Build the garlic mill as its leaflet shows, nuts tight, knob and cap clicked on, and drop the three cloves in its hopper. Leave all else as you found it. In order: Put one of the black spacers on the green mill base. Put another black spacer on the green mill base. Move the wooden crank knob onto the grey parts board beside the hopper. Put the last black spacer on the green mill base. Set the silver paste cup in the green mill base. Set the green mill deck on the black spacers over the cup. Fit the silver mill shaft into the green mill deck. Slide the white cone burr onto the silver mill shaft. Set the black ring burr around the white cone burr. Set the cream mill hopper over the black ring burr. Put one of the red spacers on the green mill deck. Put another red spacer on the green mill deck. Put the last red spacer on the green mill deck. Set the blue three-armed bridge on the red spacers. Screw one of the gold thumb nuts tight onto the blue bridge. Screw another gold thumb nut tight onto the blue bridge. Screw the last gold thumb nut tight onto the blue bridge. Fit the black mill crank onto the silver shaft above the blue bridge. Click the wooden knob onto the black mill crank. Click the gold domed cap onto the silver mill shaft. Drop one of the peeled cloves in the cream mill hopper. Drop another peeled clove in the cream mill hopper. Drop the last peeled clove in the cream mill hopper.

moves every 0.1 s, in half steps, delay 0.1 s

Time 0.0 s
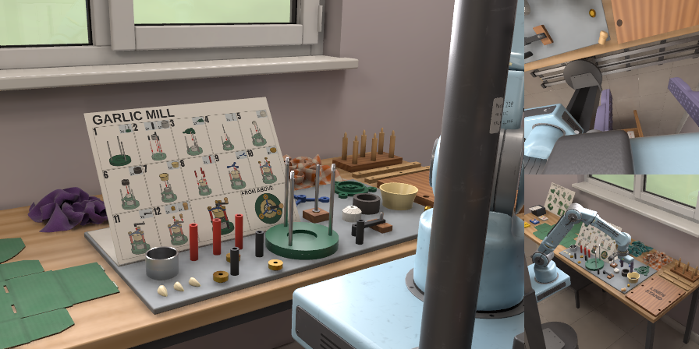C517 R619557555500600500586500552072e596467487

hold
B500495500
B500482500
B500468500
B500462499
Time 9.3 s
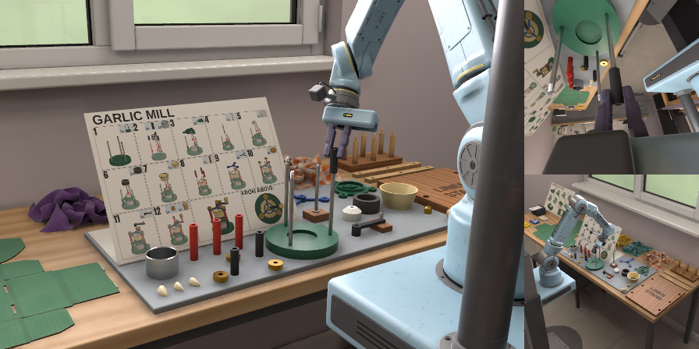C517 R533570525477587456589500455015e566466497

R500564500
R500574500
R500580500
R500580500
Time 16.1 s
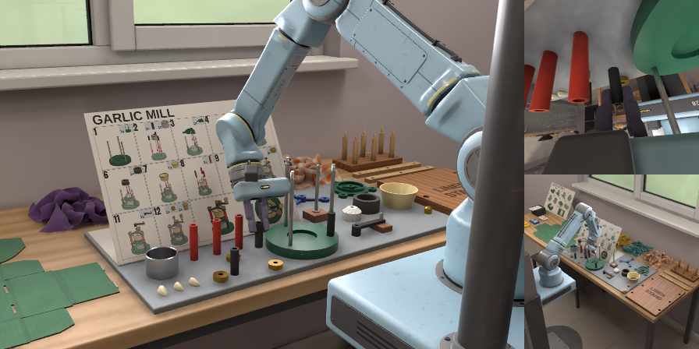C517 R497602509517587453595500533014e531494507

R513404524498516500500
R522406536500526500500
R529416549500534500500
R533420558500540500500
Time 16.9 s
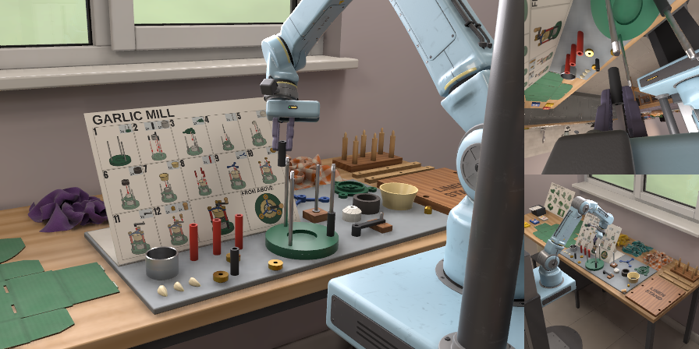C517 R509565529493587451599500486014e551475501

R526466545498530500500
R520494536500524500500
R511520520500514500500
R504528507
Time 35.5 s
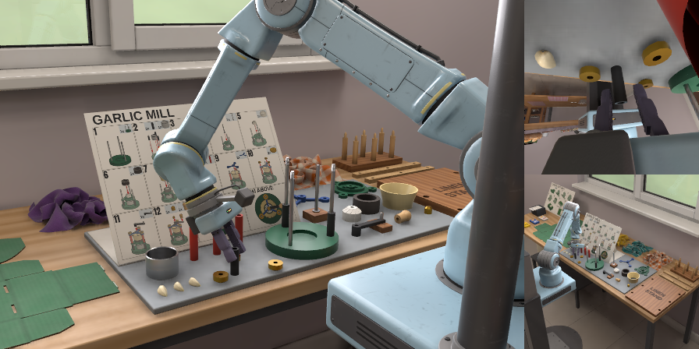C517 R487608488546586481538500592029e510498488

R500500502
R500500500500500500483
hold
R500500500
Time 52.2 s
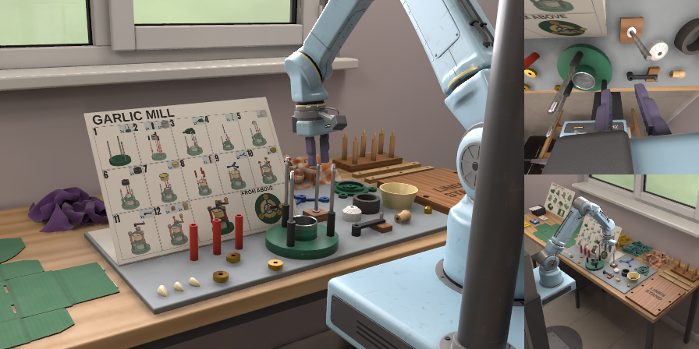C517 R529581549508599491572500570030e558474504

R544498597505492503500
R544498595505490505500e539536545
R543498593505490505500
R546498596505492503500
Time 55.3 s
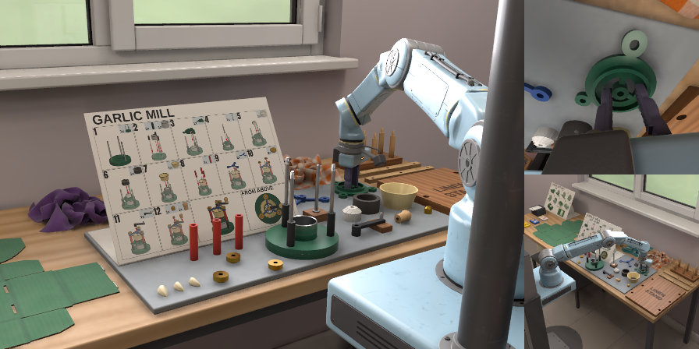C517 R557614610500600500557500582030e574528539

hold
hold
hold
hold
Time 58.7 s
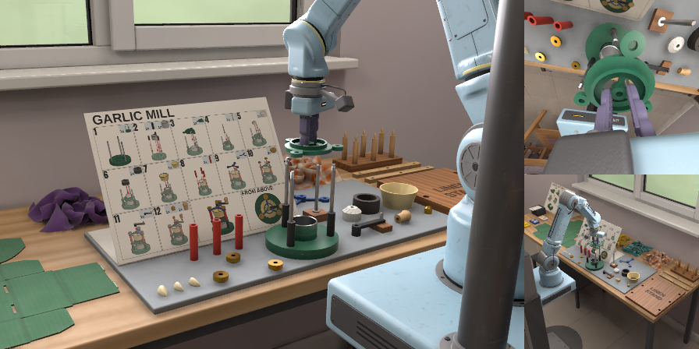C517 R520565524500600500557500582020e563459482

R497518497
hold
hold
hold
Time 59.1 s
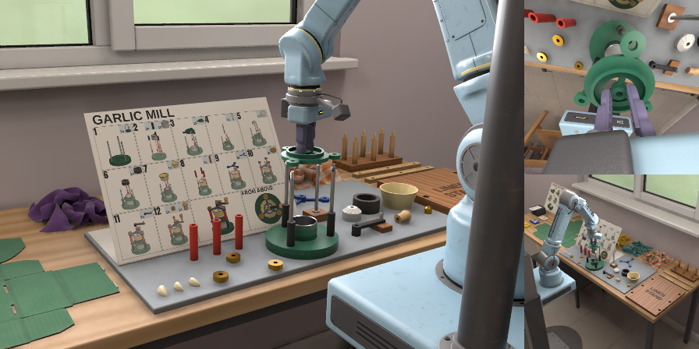C517 R519568522500600500557500582020e561459483

hold
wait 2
R500502500
R500506500
R500508500
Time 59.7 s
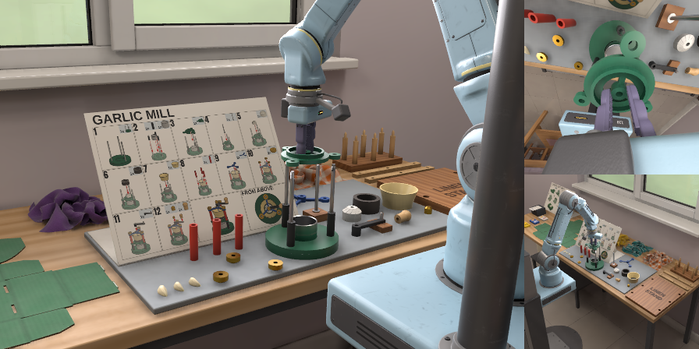C517 R519569522500600500557500582020e561460483

R500510500
R500510500500498500500
R500510500
R500510500
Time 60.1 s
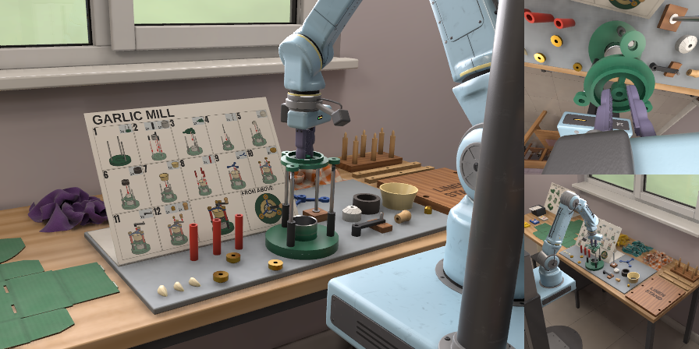C517 R519571522500600500557500582020e560460484

R500510500
R502510500
R502508500
R500508500
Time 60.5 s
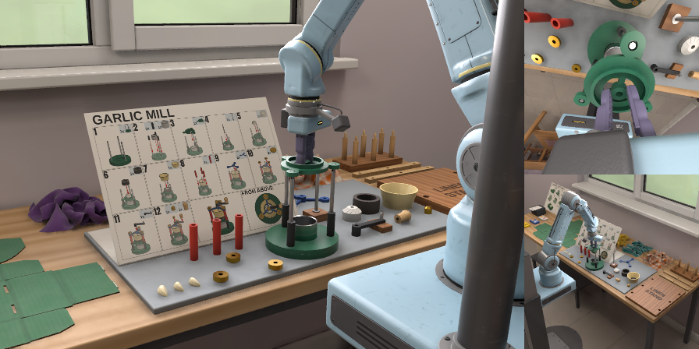C517 R519574522500600500557500582020e559461486

R500510500
R500510500
R500508500
hold
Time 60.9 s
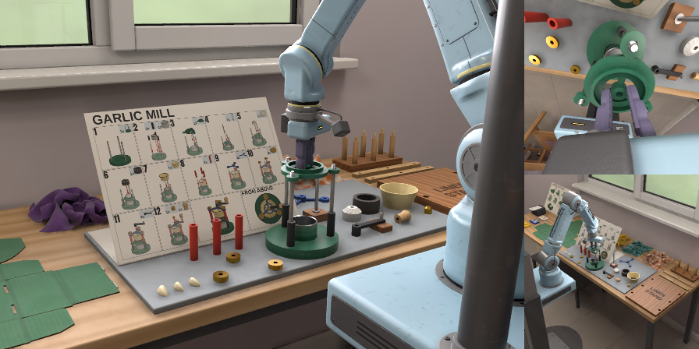C517 R519576522500600500556500583020e558462487

hold
hold
R500514500
R500534498
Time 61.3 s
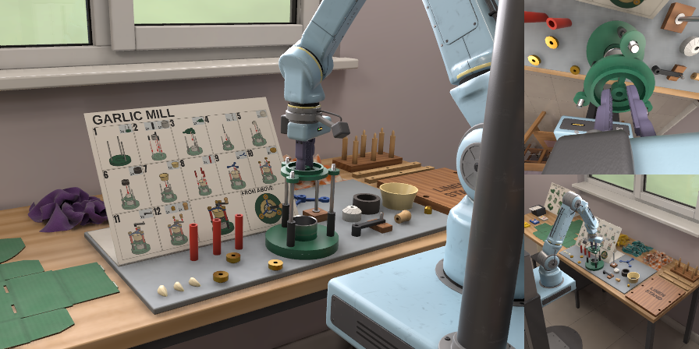C517 R519577523500600501557500582020e558463488

R500554498
R500564500
R502564500
R500554500
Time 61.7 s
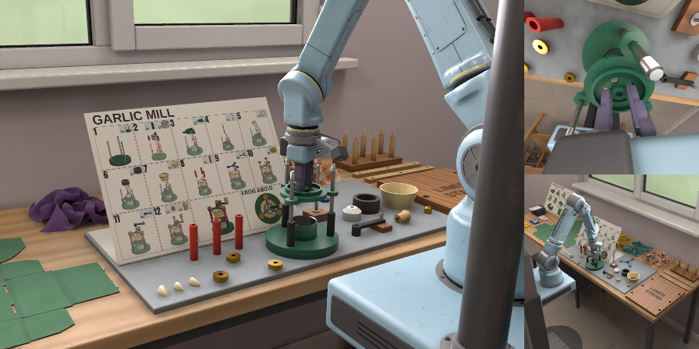C517 R519589522500600500556500583020e553468494

R500538498
R500522500
R502508500
hold
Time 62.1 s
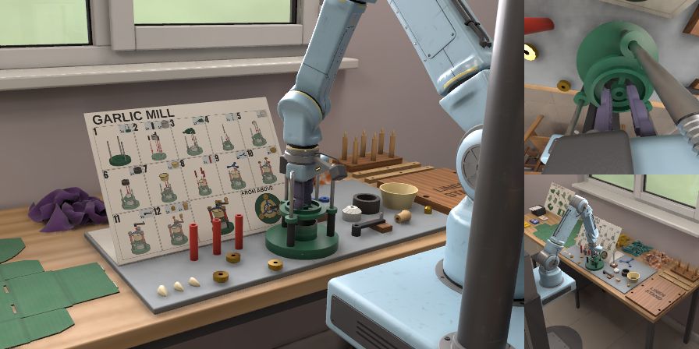C517 R519597522500600500556500583020e548473498

hold
R500502500500500500510
R500502500500500500507
hold
R500500500
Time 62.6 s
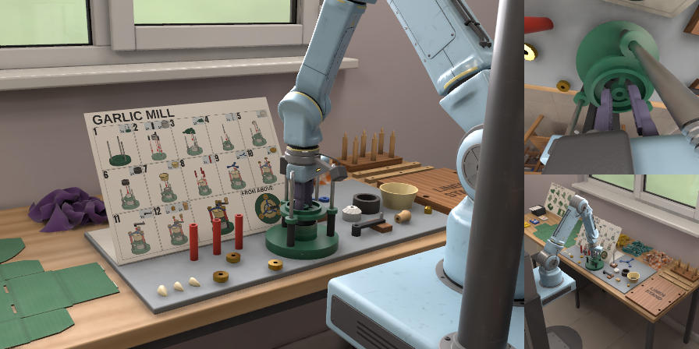C517 R519597522500600500557500582027e548474498

hold
hold
R500478502
R501456506500502500494
R505444523500508500500
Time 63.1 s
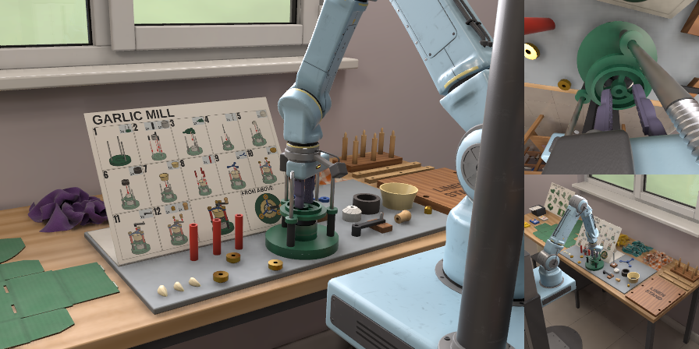C517 R519594523500600500557500582025e549473498

R512446546500516500500
R521458575500524500500
R527474592500530500500
R526486601498532500500
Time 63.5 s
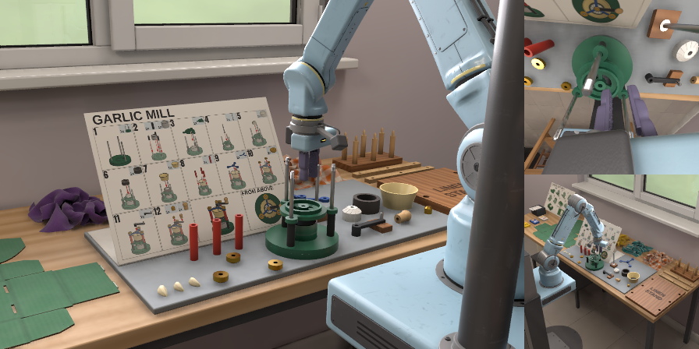C517 R523584535500600501568500574021e556469496

R529486602498532500500
R526488589500528500500
R520490573500524498500
R512500546500516498500
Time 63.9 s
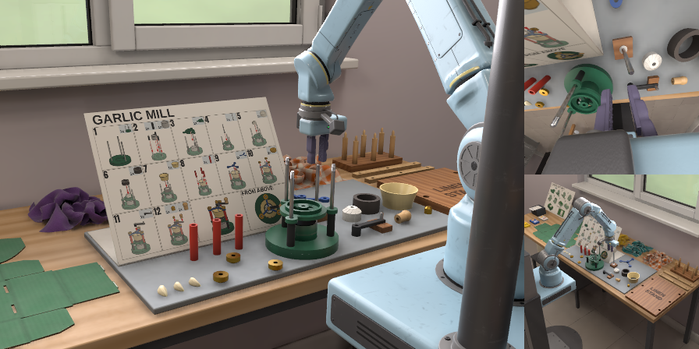C517 R528581555500600500582500557021e560474504

R506506525502508500500
R502506508
hold
hold
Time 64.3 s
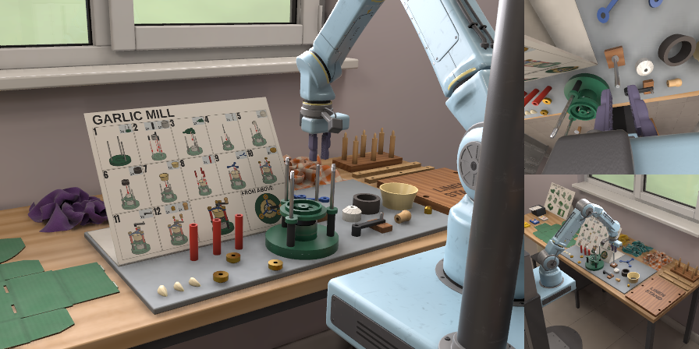C517 R530581560500600500585500552021e560476507

hold
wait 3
R500520502
R500540502
R500544502
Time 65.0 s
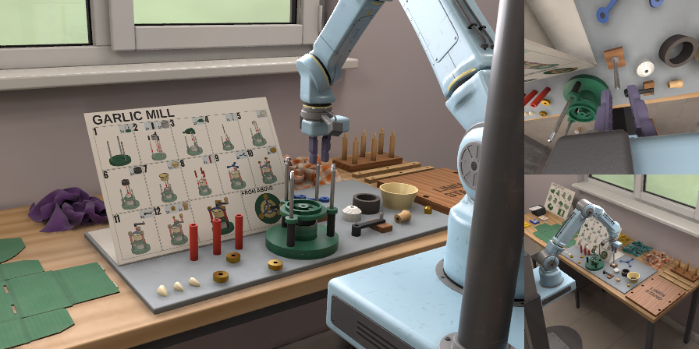C517 R530584560500600500585500552021e559477508

R502536500
R502520502
R505508503
hold
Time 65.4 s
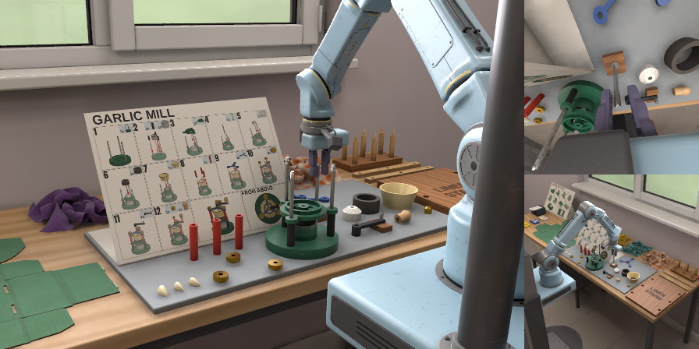C517 R530591560500600500585500552021e558481511

hold
R500500500498500500486
hold
hold
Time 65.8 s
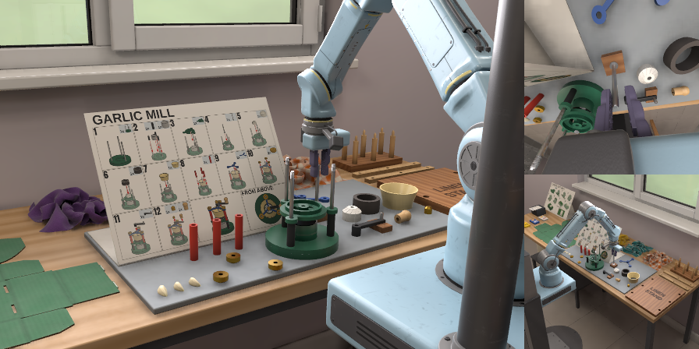C517 R531591560500600499585500552013e558481511

hold
R498498500502500500497
hold
R500500500500500500500
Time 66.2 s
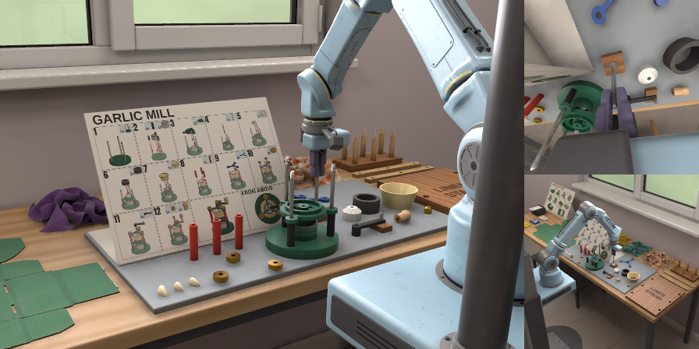C517 R530591560500600500585500552007e558481511

hold
R500500500
hold
hold
R500476498
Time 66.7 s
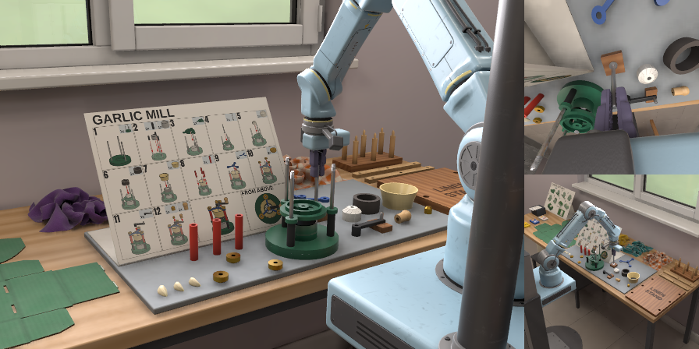C517 R530591560500600500585500552007e558481511

R499452494
R492432475
R485426452
R477434425500498500500
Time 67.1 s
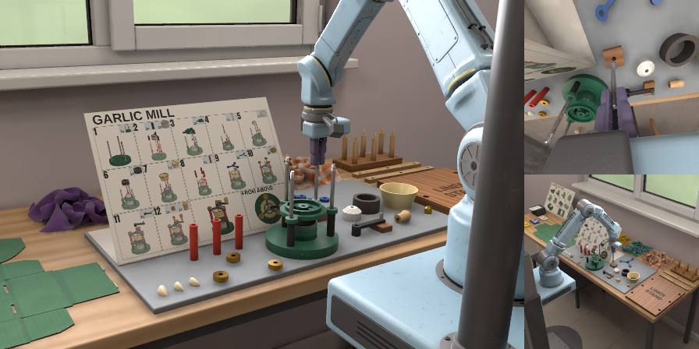C517 R530582558500600500585500552007e560476506

R472448410e506448433
R468454403500498500500
R471456404
R475466415498498500500
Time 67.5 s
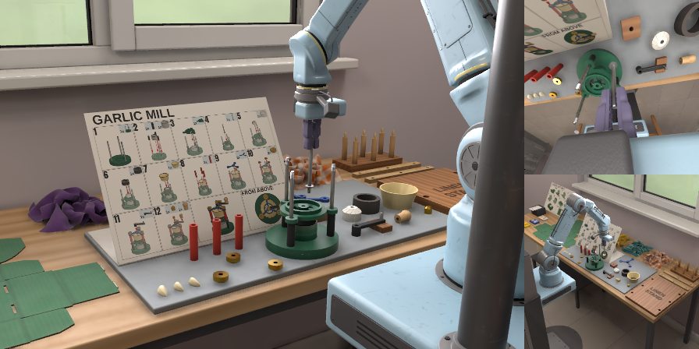C517 R524569540500600501585500553007e561464491

R480482437
R487504462
R494520481500498500500
R499518496
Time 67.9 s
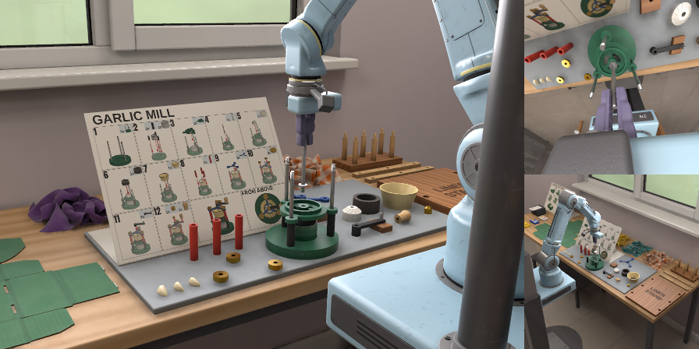C517 R520565526500600500584500554007e560459482

R500506500
hold
hold
hold
hold
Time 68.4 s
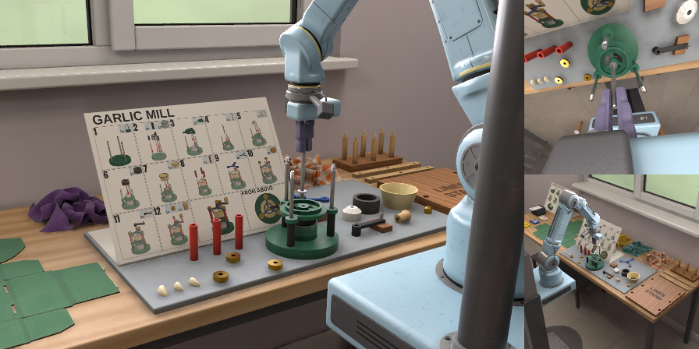C517 R519567525500600500584500554007e559460483

hold
R503510493
R506518489
R506518490
R503516497
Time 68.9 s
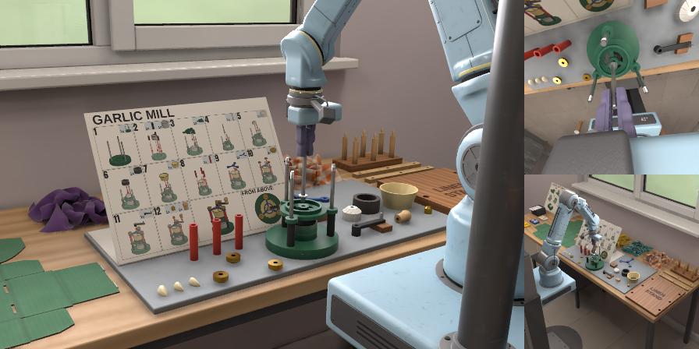C517 R520570524500600500584500554007e559460483

R500514500
R500514500
R500512500
R500510500
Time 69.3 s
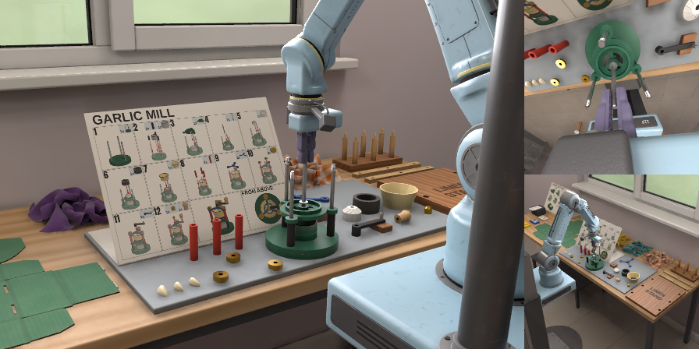C517 R520573524500600500584500554007e558461484

hold
hold
hold
R500500500500500500510
hold
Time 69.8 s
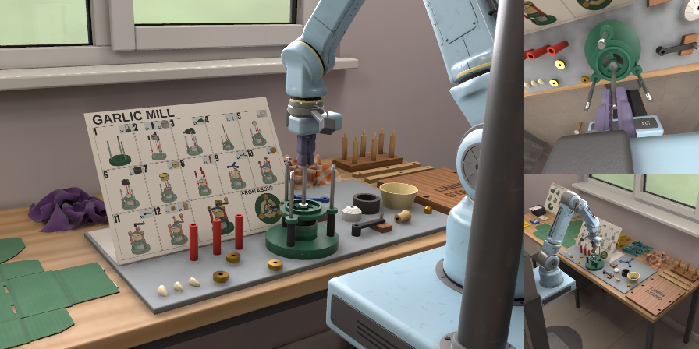C517 R520574524500600500584500554007e557462485

hold
hold
hold
hold
R498478498
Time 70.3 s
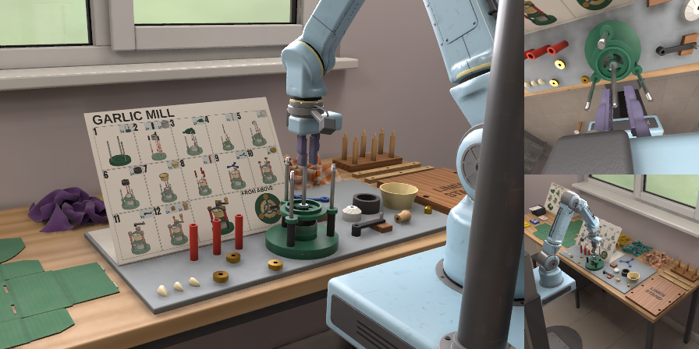C517 R520574524500600500584500554017e557462485

R498456498500498498538
R506448507497490497500
R517458521493478495500
R537492537488464492500
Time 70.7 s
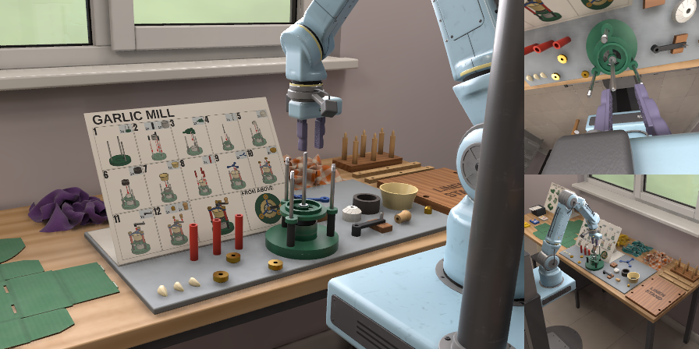C517 R521565525502600499581499559037e560459482

R552530552487454487500
R561556562486448483500
R563566564486446483500
R563566562490446482500
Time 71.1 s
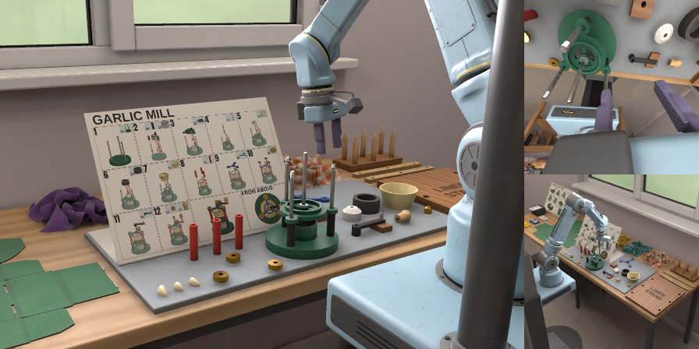C517 R532572536514599491556500583055e562464492

R563568564491446479500
R560572560494448481500
R558578559496452480500
R542584544499464486500
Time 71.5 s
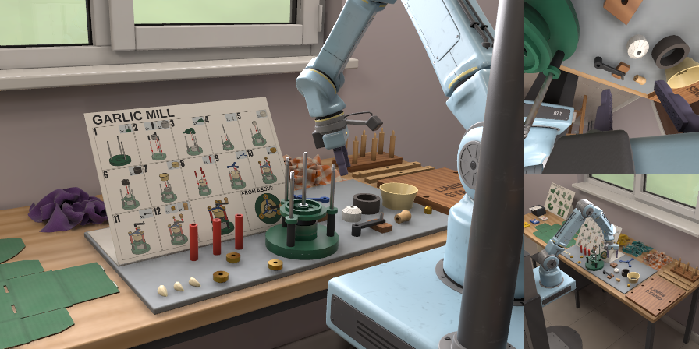C517 R546588550531595493519501598055e560476507

R527588529500476490500
R514572515501486496500
R503548505
R500522500
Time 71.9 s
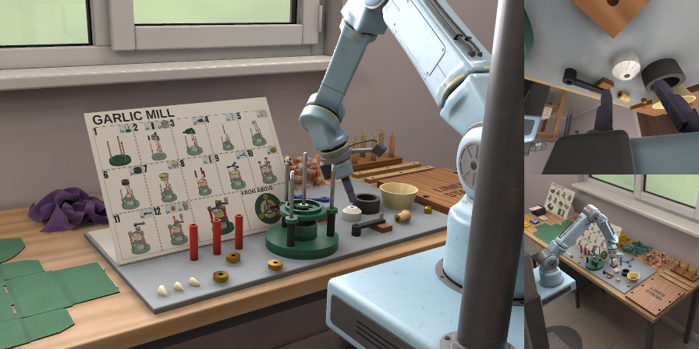C517 R551604555538593498503501600055e556489517

R500508500502500500500
hold
hold
hold
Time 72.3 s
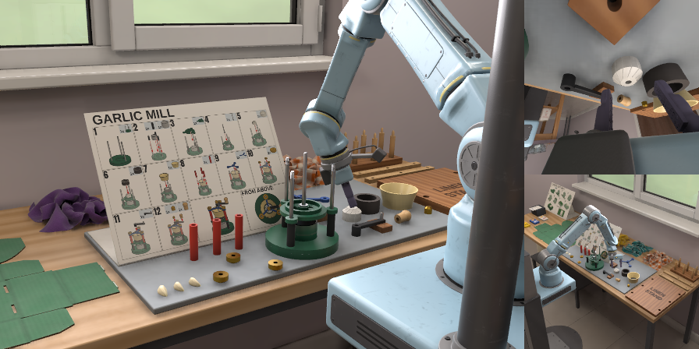C517 R551606555538592499503500600055e555490518

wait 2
R500518500
R500534500
R500540502
R500532500
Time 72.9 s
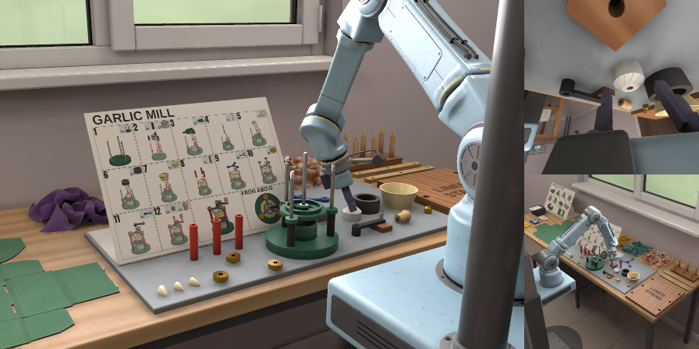C517 R551610555538593499503500600055e554493519

R498518502
R499506504
R501500504
hold
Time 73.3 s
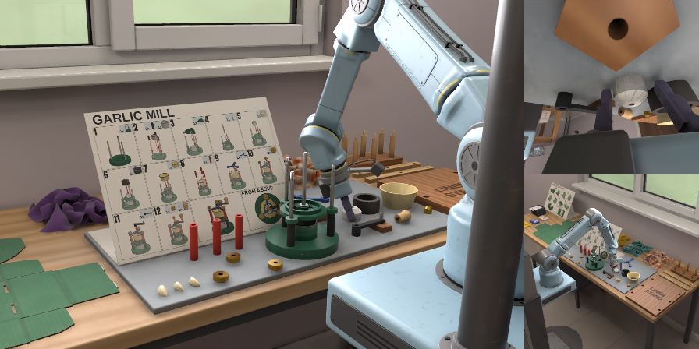C517 R551614556538592499503500600055e552496521

R500500500500500500483
hold
hold
hold
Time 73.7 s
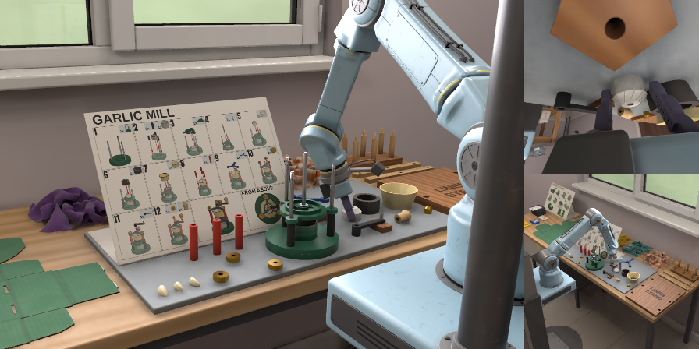C517 R551614556538593499503500600043e553496521

hold
hold
R500480500500500500495
R498456498500502500500
R490430492500508500500
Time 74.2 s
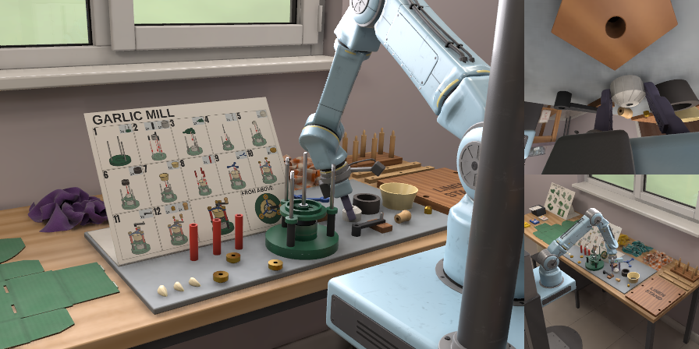C517 R551613556538592499503500600042e553495521

R478416482500516500500
R465412471500526500500e508448461
R454418461500536498500
R445424455498544498500
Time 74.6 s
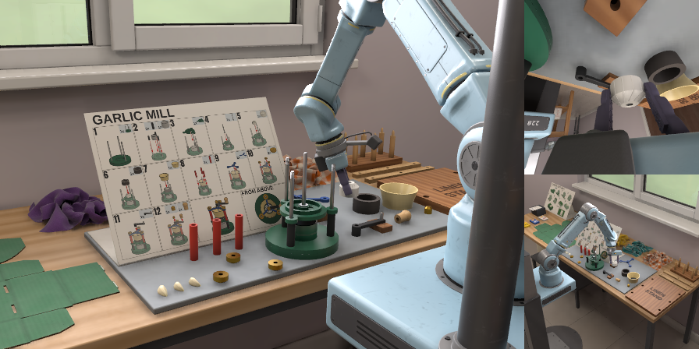C517 R547596552537593495515500599041e555484513

R438428450498548500500
R435432449500548500500
R435430447500550500500
R435432449500550500500
